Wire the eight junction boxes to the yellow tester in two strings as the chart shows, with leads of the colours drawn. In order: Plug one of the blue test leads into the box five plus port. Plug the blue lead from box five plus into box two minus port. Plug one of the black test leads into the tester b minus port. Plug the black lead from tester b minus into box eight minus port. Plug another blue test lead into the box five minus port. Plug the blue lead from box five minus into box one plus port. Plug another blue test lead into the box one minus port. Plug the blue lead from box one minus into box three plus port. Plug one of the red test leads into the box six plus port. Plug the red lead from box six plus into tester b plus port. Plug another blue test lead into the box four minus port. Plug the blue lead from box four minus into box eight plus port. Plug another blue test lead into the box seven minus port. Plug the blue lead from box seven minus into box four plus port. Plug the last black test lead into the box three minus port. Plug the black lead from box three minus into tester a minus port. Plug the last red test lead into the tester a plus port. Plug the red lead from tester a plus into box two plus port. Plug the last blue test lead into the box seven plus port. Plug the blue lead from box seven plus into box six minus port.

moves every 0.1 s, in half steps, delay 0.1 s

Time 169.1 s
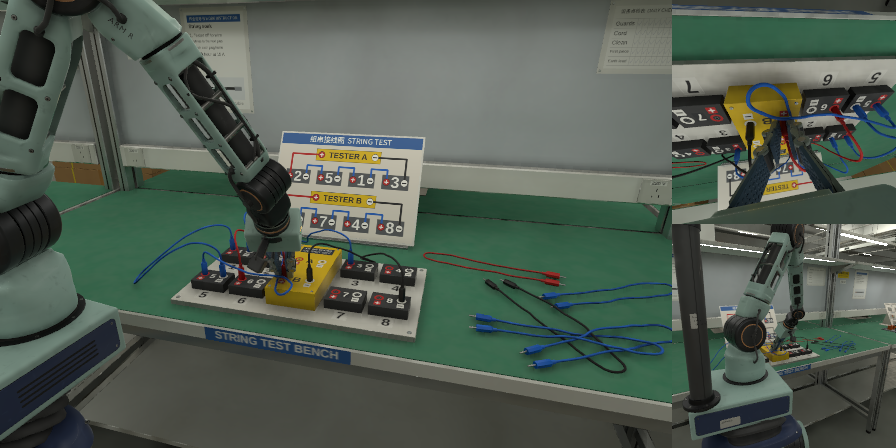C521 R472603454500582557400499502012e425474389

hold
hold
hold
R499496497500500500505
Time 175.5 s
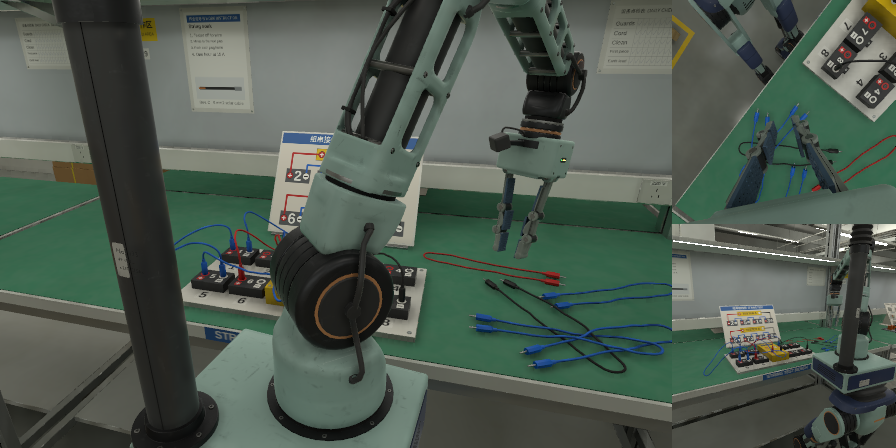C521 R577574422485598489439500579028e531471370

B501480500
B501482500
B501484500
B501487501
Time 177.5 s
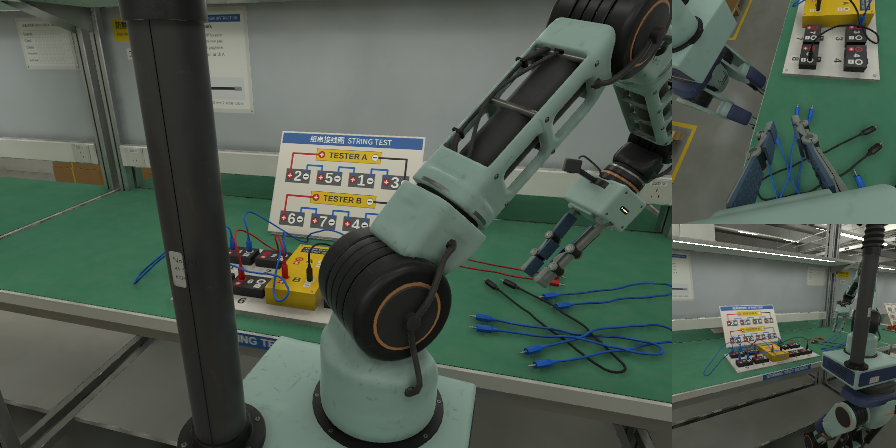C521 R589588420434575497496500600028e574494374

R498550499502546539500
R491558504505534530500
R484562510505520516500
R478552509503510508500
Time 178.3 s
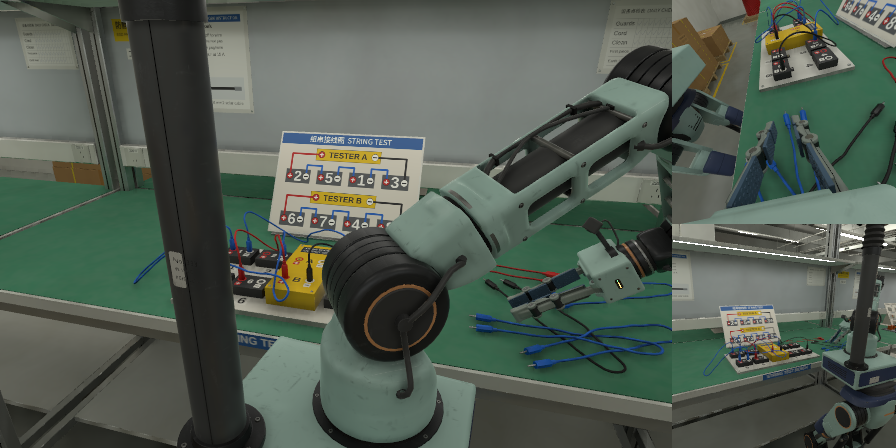C521 R585606422420557519523500597028e586508370

hold
hold
hold
R483512507500498500497
R465524511
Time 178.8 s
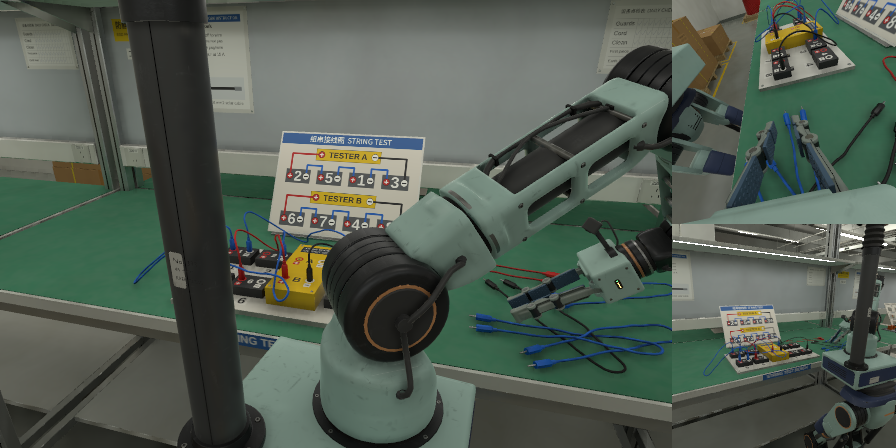C521 R585606422420557519523500597028e586508370

R457532514500498500500
R462536512501498498500
R473536509
R481532506
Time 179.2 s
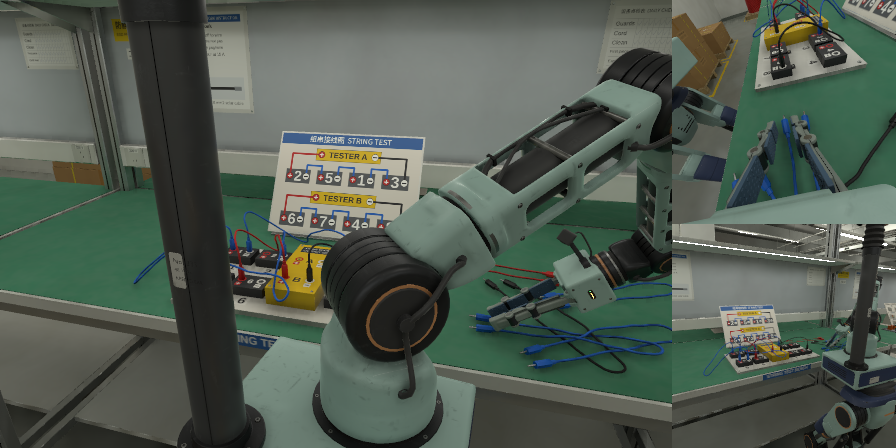C521 R576614425420557517521500598025e586510373

R487526503
R491518500
R496512500
R495512502498500499475
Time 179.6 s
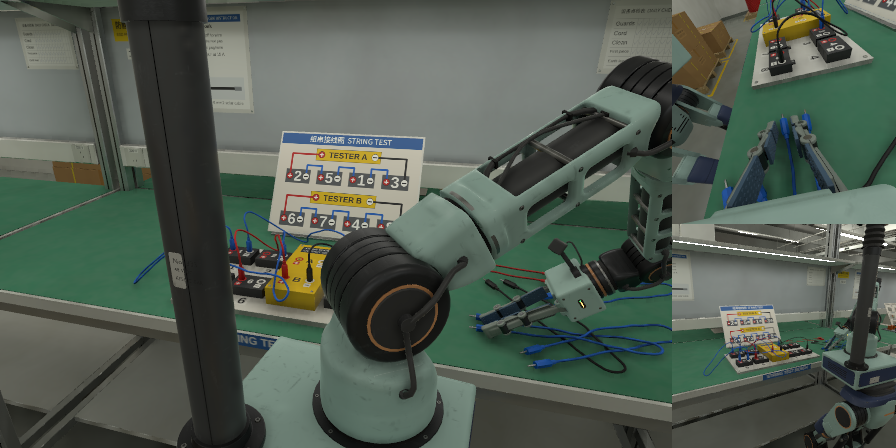C521 R574617425420557518521500598025e587511374

hold
hold
hold
R499510502
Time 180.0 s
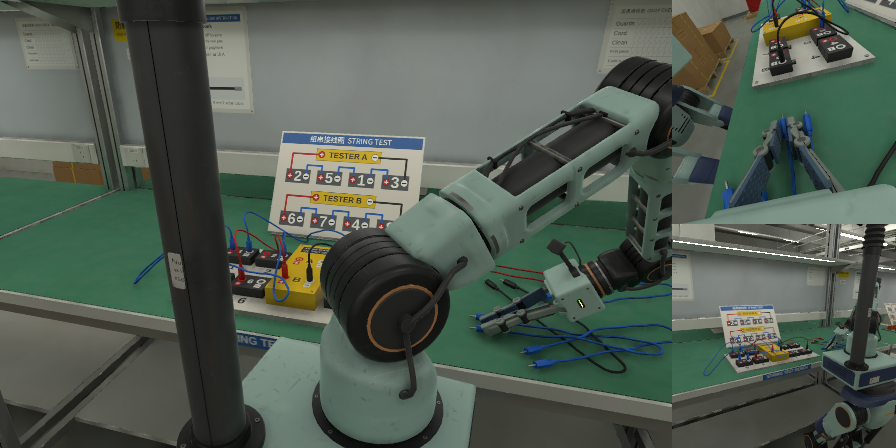C521 R574617425420557517521500598012e587511374

hold
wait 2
R498482504
R495452504499500493500
R490422511495500475500
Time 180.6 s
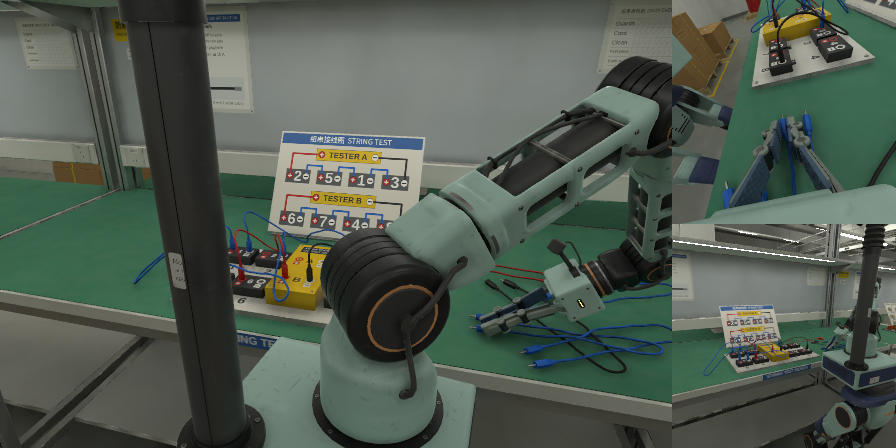C521 R574616425420557517521500598012e586510374

R483412516491502457500
R476416526488502444500
R472428533485502441500
R466446545484502440500
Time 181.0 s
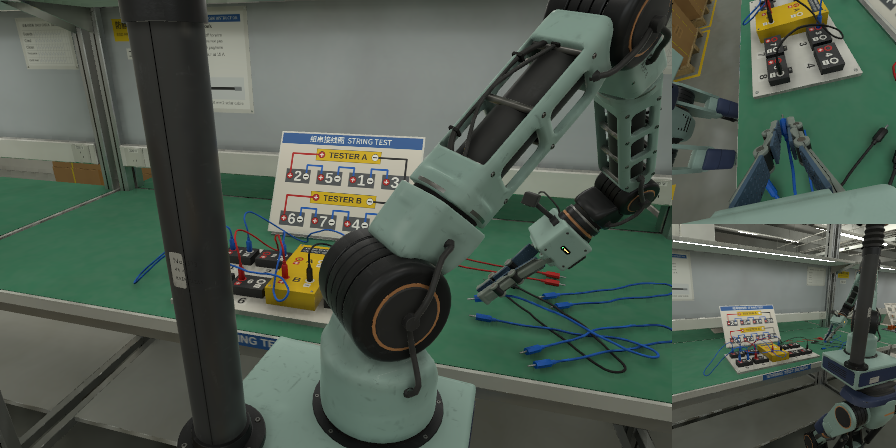C521 R570599429440579514522500597012e565485373

R458464555485502441500
R453478561485502441500
R453486566486502439500
R451492569486504439500
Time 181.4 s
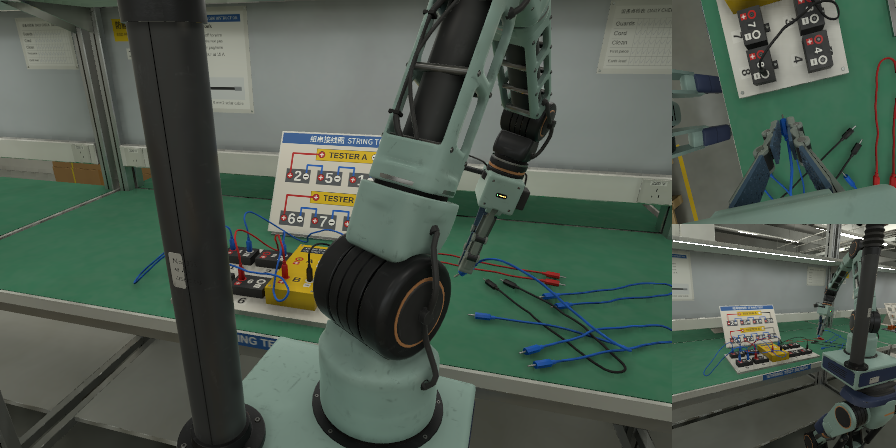C521 R561590440481598504524501597012e537471375

R450498567485504441500
R452502568484504440500
R452502572484502438500e448540597
R448506579487502446500e445556607
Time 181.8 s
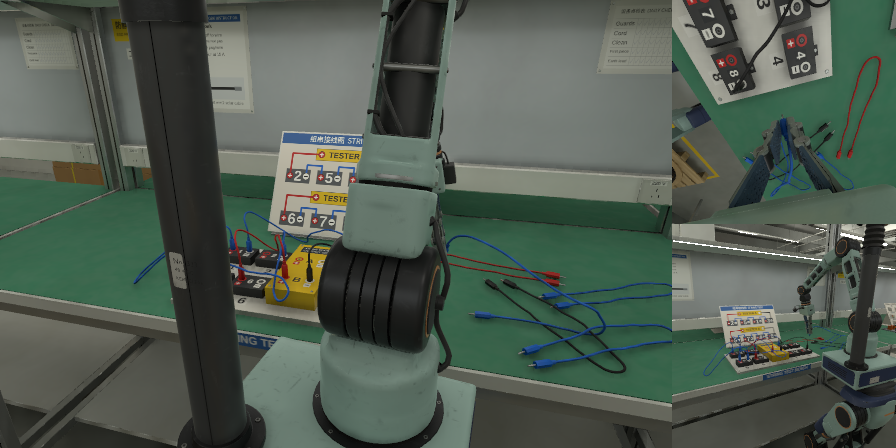C521 R551589454526596492526501596012e523473387

R446512583491502457500e442570609
R454530568494502472500e454568589
R469546547
R488546523
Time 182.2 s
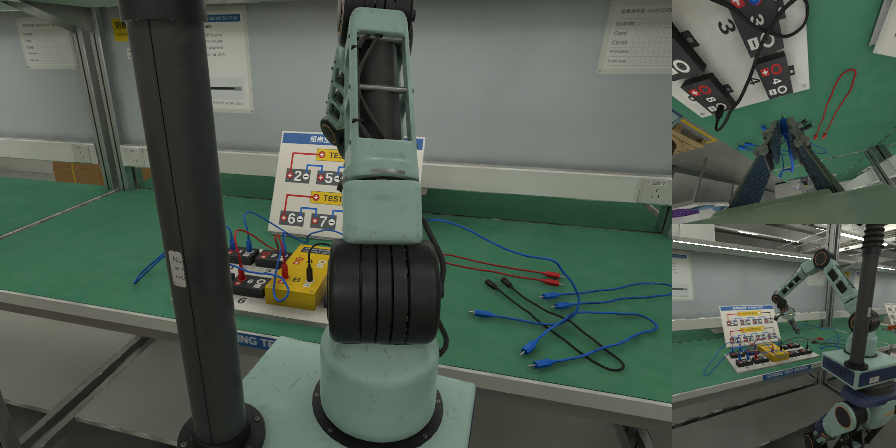C521 R539592471556582484528500596012e512486409

R497538505
R501524498
R501510498
hold
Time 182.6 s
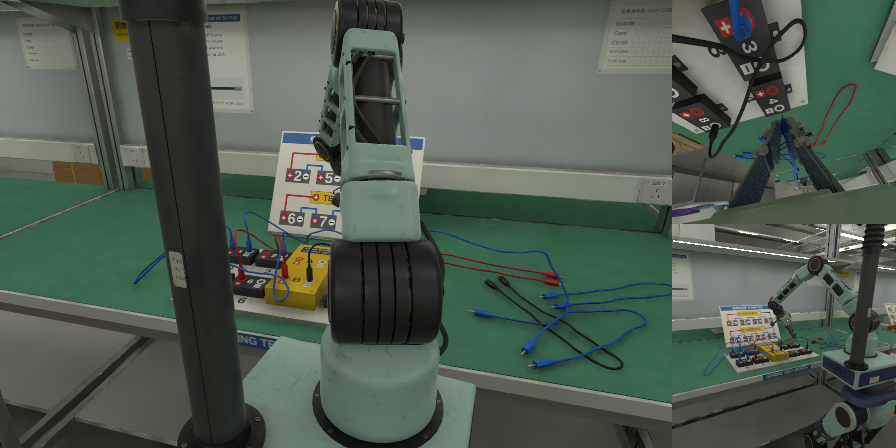C521 R538600474556581484528500596012e510491414

hold
hold
hold
hold
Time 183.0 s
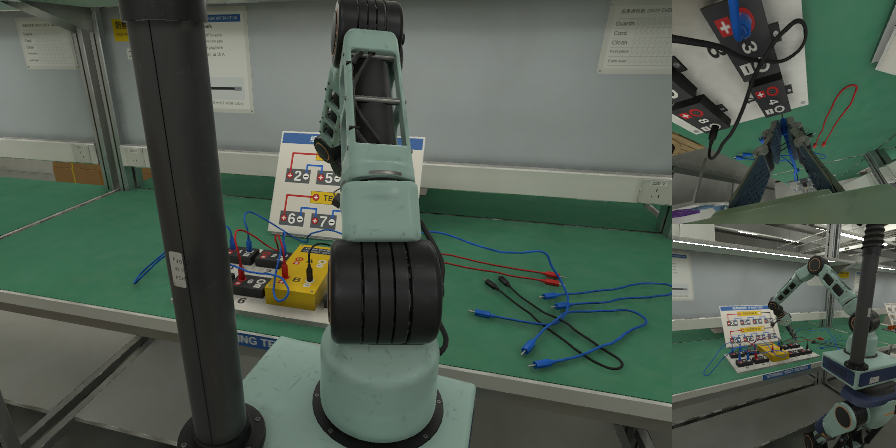C521 R538601474556582484528500596012e510492414

hold
R499506497
R498514495
R500516496
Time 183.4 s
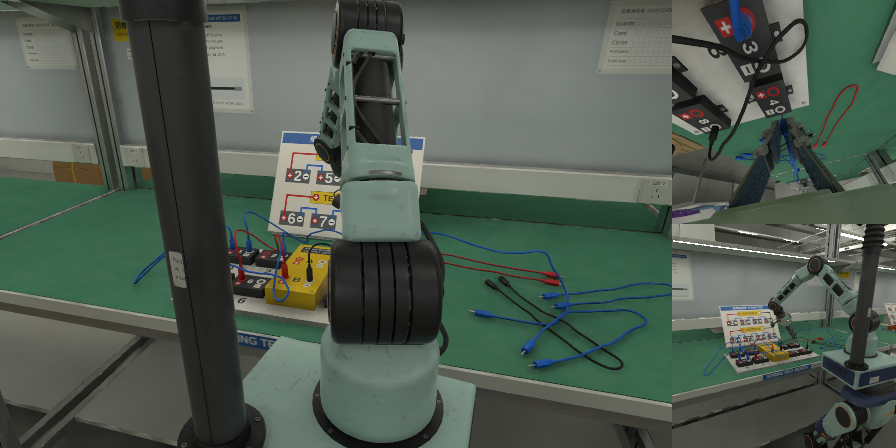C521 R538601473556582484528500596012e510492414

R501512498
R500510500499500502500
R500512500
hold
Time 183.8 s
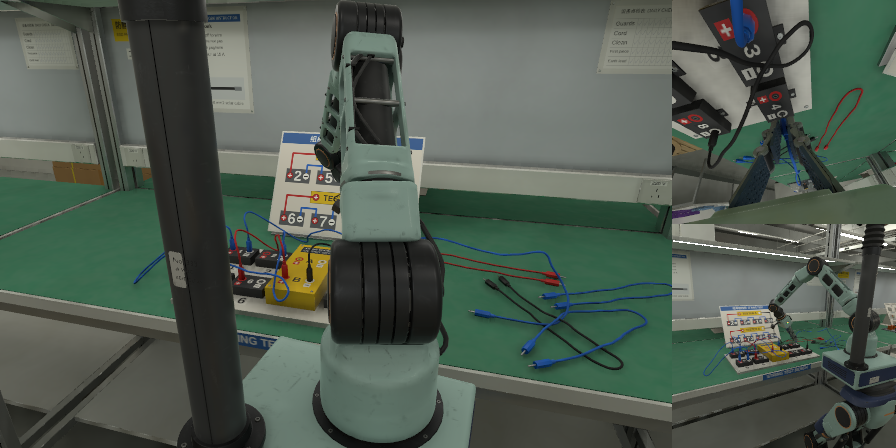C521 R538604473555582484528500596012e510493415

hold
hold
hold
R500514500
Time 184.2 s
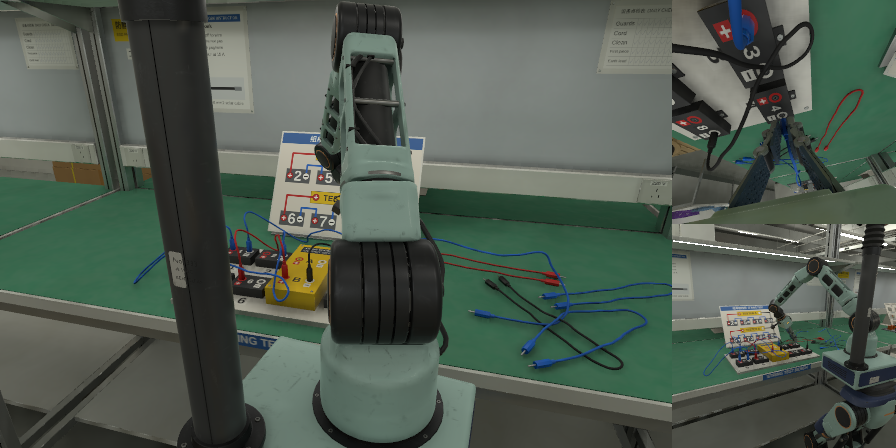C521 R538605473555582484528500596012e510493415

R500524500
R500530500
R500530500
R500526500
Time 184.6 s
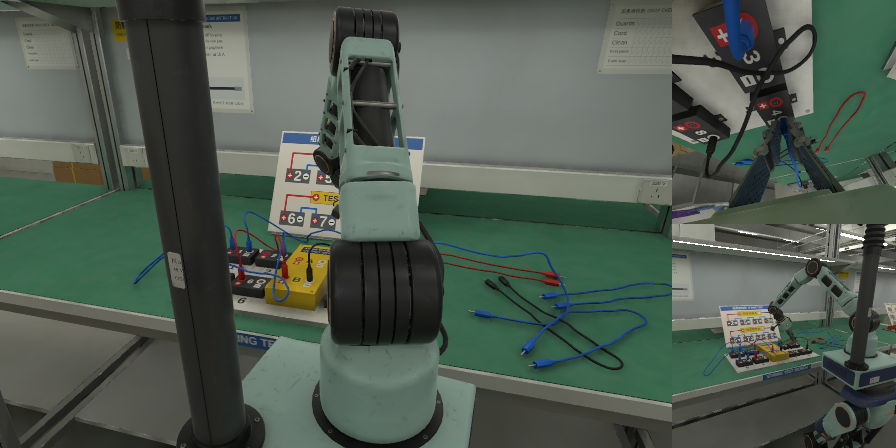C521 R538607473556581484528500596012e510495417

hold
hold
R503510499
R503498499
R503496499
